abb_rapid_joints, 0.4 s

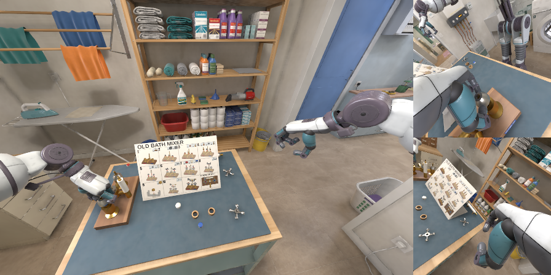R joints 92 97 -80 128 90 -55 5, 476 -421 333, 0 2 -100, 90 44 1, 18, tips 24 31 133, 26 85 135, 9 55 92. L joints 88 70 -98 100 122 -70 -90, 520 357 132, -1 1 -100, 34 94 0, 19, tips 25 -30 133, 25 -85 135, 9 -55 79. Torso joints 561. Base. Camera 124 -16 707, 79 -15 -59, -18 -98 0
T_ROB_R: MoveAbsJ [92.1,97.5,-79.9,128.1,90.4,-55.0,5.4], vmax, fine, tool0;
T_ROB_R: g_MoveTo 18.1;
T_ROB_R: Set_thumb [24.1,31.4,133.3];
T_ROB_R: Set_index [25.6,85.1,135.3];
T_ROB_R: Set_middle [8.9,54.8,92.4];
T_ROB_L: MoveAbsJ [88.0,70.1,-97.5,100.5,121.8,-70.2,-90.2], vmax, fine, tool0;
T_ROB_L: g_MoveTo 19.2;
T_ROB_L: Set_thumb [24.5,-30.5,133.2];
T_ROB_L: Set_index [25.4,-84.8,134.9];
T_ROB_L: Set_middle [8.6,-55.5,78.8];
Set_torso [561.2];
Set_base [0.0,0.0,0.0];

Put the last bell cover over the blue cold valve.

T_ROB_R: g_MoveTo 18.3;
T_ROB_R: Set_thumb [24.0,31.4,132.8];
T_ROB_R: Set_index [25.6,85.2,135.4];
T_ROB_R: Set_middle [8.9,54.8,92.5];
T_ROB_L: MoveAbsJ [87.5,70.0,-97.5,100.3,121.5,-69.7,-90.5], vmax, fine, tool0;
T_ROB_L: g_MoveTo 3.8;
T_ROB_L: Set_thumb [24.6,-36.7,130.9];
T_ROB_L: Set_index [26.6,-77.0,132.5];
T_ROB_L: Set_middle [8.6,-54.7,79.4];
Set_base [0.2,0.1,0.0];
